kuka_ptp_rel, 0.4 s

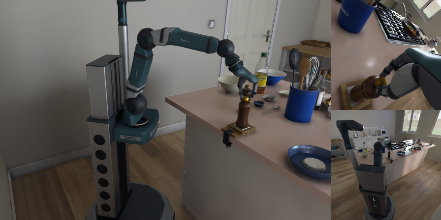R joints 9 5 93 45 0, 593 -67 163, 0 0 -100, 99 -15 0, 9, tips 12 28 125, 20 61 126, 7 44 70. Torso joints 481. Base. Camera 457 -1208 578, -18 90 -41, 98 20 2

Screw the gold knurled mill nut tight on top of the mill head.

GRIP(12.7)
SET_thumb({thumb_x -1.7, thumb_y -17.6, thumb_z 3.2})
SET_index({index_x -3.8, index_y 18.3, index_z 4.4})
